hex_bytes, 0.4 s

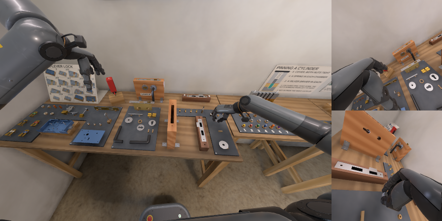R 325 542 456, -5 100 5, -81 -7 58, 7, tips 16 33 123, 24 58 125, 6 55 124, -13 42 59. L -284 225 402, 0 100 0, 7 0 -100, 96, tips 17 13 122, 29 -106 123, 6 -107 125, -18 -107 121. Base. Camera 614, 0 71 70, 100 0 0

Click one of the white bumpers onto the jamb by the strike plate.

B408037A980F84A45AFFF800800800800800800800800800800800800800800800800800800000800800800800800800800800800800800800800800800
